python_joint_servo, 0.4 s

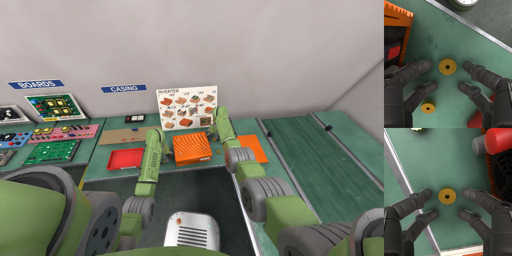R joints -11 43 4 41 147 106 68, 638 -87 834, 1 0 -100, 0 100 0, 41, tips 18 -30 146, 18 27 146, -18 23 146, -18 -23 146. L joints 5 -21 49 74 135 127 80, 437 228 835, 0 0 -100, -64 77 0, 43, tips 18 28 146, 18 -31 146, -18 -23 146, -18 23 146. Torso joints 762. Base. Head 7 52. Camera 109 10 1602, 61 7 -79, 12 -99 0
right.servo_j([-0.195, 0.749, 0.064, 0.716, 2.559, 1.842, 1.186])
right.gripper.move(0.041)
right.move_thumb(0.018, -0.030, 0.146)
right.move_index(0.018, 0.027, 0.146)
right.move_middle(-0.018, 0.023, 0.146)
right.move_ring(-0.018, -0.023, 0.146)
left.servo_j([0.085, -0.364, 0.847, 1.299, 2.350, 2.225, 1.393])
left.gripper.move(0.043)
left.move_thumb(0.018, 0.028, 0.146)
left.move_index(0.018, -0.031, 0.146)
left.move_middle(-0.018, -0.023, 0.146)
left.move_ring(-0.018, 0.023, 0.146)
torso.move(0.762)
base.move(0.000, 0.000, 0.000)
head.move(0.119, 0.902)

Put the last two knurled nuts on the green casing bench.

right.servo_j([-0.196, 0.736, 0.078, 0.731, 2.548, 1.864, 1.174])
right.gripper.move(0.018)
right.move_thumb(0.018, -0.019, 0.143)
right.move_index(0.018, 0.011, 0.142)
right.move_middle(-0.018, 0.009, 0.141)
right.move_ring(-0.018, -0.009, 0.141)
left.servo_j([0.085, -0.373, 0.866, 1.304, 2.334, 2.250, 1.376])
left.gripper.move(0.036)
left.move_thumb(0.018, 0.027, 0.147)
left.move_index(0.018, -0.026, 0.146)
left.move_middle(-0.018, -0.026, 0.146)
left.move_ring(-0.018, 0.026, 0.147)
